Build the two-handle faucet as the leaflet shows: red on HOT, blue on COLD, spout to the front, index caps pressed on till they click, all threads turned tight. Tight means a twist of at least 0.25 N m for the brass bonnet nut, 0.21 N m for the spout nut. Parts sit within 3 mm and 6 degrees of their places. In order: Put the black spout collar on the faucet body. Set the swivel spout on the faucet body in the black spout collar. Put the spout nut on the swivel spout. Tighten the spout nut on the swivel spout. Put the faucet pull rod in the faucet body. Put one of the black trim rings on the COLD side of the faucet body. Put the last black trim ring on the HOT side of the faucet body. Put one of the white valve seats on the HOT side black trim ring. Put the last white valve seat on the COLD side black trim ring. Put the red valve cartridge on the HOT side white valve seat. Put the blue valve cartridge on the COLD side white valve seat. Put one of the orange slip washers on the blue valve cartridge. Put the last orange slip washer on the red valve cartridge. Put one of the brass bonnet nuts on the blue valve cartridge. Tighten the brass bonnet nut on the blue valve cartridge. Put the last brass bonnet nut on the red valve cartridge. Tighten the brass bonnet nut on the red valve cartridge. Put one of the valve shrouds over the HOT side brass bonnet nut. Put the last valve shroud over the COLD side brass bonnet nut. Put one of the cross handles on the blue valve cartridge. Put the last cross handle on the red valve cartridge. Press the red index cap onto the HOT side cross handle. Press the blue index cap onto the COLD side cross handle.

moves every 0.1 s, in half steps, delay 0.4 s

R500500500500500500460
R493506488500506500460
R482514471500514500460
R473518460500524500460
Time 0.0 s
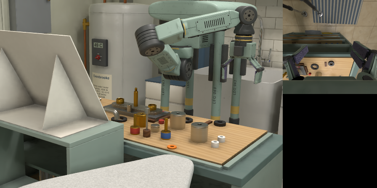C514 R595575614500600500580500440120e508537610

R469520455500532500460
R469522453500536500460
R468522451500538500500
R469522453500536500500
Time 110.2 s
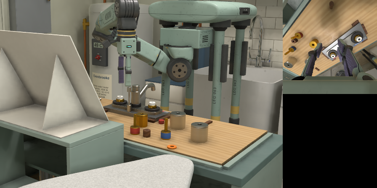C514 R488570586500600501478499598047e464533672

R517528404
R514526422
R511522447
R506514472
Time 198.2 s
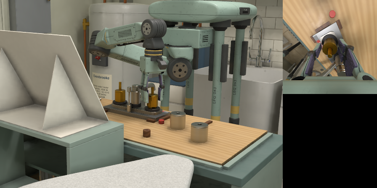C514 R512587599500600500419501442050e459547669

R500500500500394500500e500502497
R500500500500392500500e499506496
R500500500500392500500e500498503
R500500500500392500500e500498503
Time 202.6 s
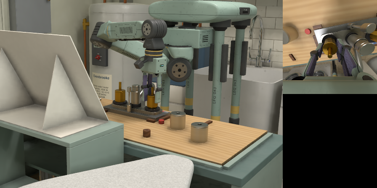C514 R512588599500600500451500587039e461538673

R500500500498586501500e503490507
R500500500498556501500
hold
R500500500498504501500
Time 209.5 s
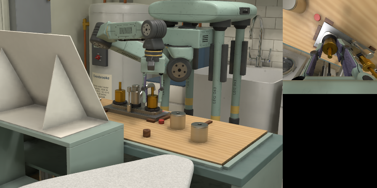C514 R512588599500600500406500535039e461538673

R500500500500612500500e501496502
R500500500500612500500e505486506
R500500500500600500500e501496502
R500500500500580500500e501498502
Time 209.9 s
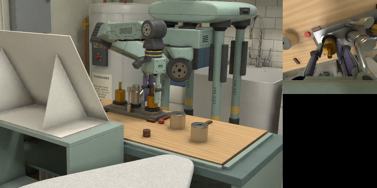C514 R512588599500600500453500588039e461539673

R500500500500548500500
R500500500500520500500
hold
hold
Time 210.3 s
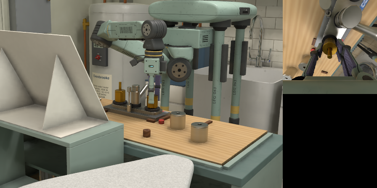C514 R512588599500600500531500595039e462537673

R500500500500500500511
hold
hold
hold
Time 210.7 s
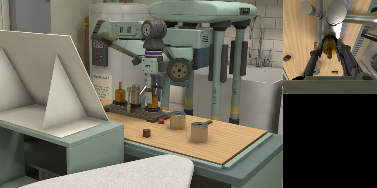C514 R512588599500600500551500586039e462536674

R500500500500482500500
R500500500500442500500
R500500500500410500500
R500500500500398500500e483554475
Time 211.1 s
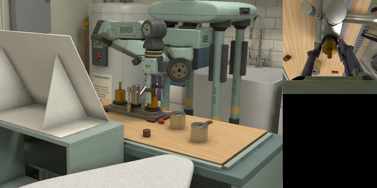C514 R512588599500600500551500586050e462536674

R500500500500396500500
R500500500500394500500e496520488
R500500500500394500500e501494502
R500500500500396500500e501496502
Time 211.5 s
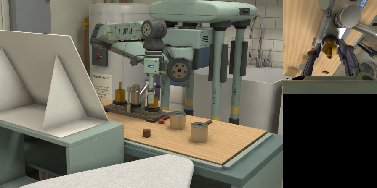C514 R512588599500600500516500599050e460541672

R500500500500394500500e501494504
R500500500500394500500e499504498
R500500500500396500500e500500500
R500502500500394500500e500502497
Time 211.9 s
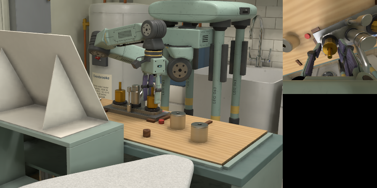C514 R512588599500600500434500575050e459547669

R500500500500394500500e501496502
R500500500500396500500e499504498
R500500500500394500500e499502498
R500500500500396500500e500496503
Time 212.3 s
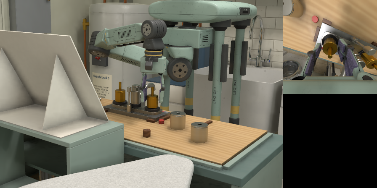C514 R512588599500600500400500506050e459547669

R500500500500394500500e500498503
R500500500500394500500e501494504
R500500500500396500500e499504498
R500500500500394500500e500500500
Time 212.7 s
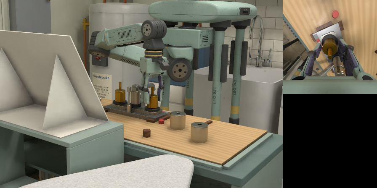C514 R512588599500600500419500442050e458547669

R500500500500394500500e498502501
R500498500500394500500e501496502
R500500500500396500500e499504498
R499500498500396500500e498502501
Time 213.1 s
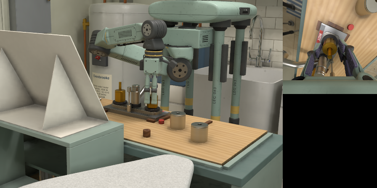C514 R512588599500600500494500400050e459547669

R500500500500412500500
R500500500500452500500
R500500500500484500500
R500500500
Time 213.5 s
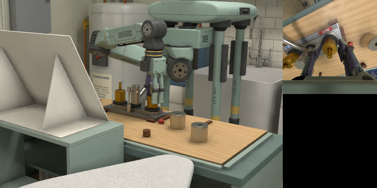C514 R512588599500600500559500419050e459547669

hold
R500500500500500500479
hold
R500500500
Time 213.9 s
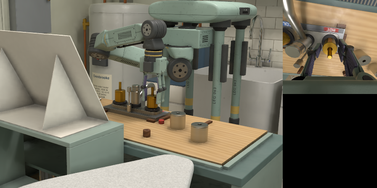C514 R511588599500600500586500450050e458549668

hold
hold
hold
hold
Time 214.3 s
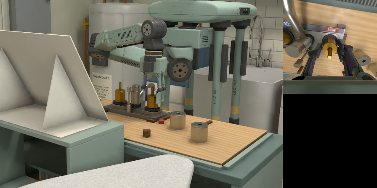C514 R511588599500600500587500450044e458549668

hold
R500500500500518500500
R500500500500560500500e508464517
R500500500500596500500
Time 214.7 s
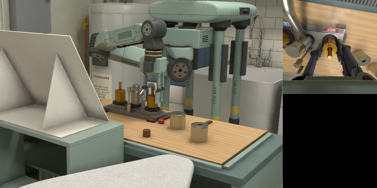C514 R512588599500600500587500450039e458549668

R500500500500608500500
R500500500500610500500e511466514
R500500500500612500500e507486505
R500500500500608500500e500502497
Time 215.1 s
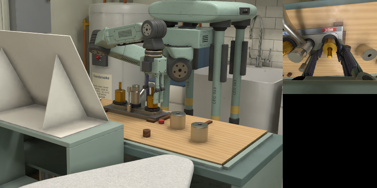C514 R511588599500600500560500420039e460543671

R500500500500612500500e499504496
R500500500500612500500e502496499
R500500500500610500500e502500499
R500500500500610500500e503496500
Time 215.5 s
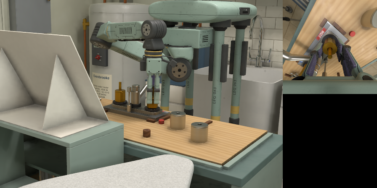C514 R511588599500600500483500401039e461539673

R500500500500614500500e502498499
R500500500500612500500e500500500
R500500500500610500500e499502498
R500500500500612500500e499504498
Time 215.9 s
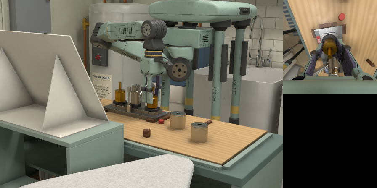C514 R511588599500600500416500446039e461538673

R500500500500612500500e499504498
R499500498500602500500e500500500
R499500498500580500500
R499500498500558500500e500500500
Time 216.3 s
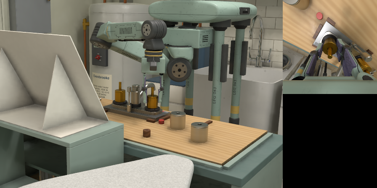C514 R512588599500600500403500526039e461539673

R500500500500542500500e493516495
R500500500500534500500
R500500500500528500500
R500500500500526500500
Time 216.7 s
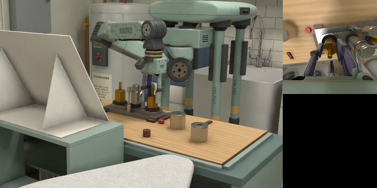C514 R512588599500600500436500576039e461538673

R500500500500526500500
R500500500500522500500
R500500500500516500500e499504498
R500500500500512500500
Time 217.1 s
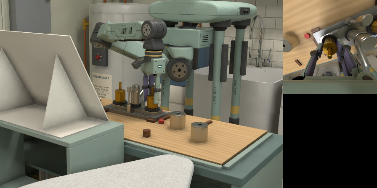C514 R512588599500600500451500587039e461539673

R500500500500512500500e495512497
R500500500500512500500
R500500500500510500500e495512497
R500500500500510500500e496510498
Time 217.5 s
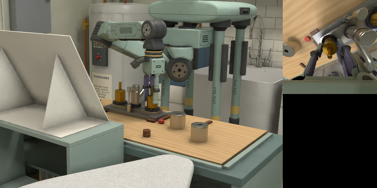C514 R512588599500600500462500593039e462537673

R500500500500512500500e498502501
R500500500500512500500
R500500500500512500500
R500500500499512498500
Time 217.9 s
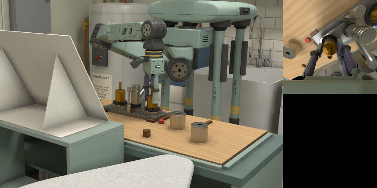C514 R512588599500600500467500595039e461540672

R499500498500512500500
R499500498500512500500
R497500500500518500500
R497500500500522500500
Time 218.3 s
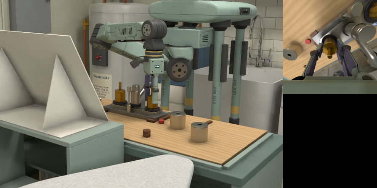C514 R512588599500600500475500597039e461540673

R497500500500524500500e501496502
R500500500500526500500e496512495
R500500500500526500500e494518492
R500500500500526500500
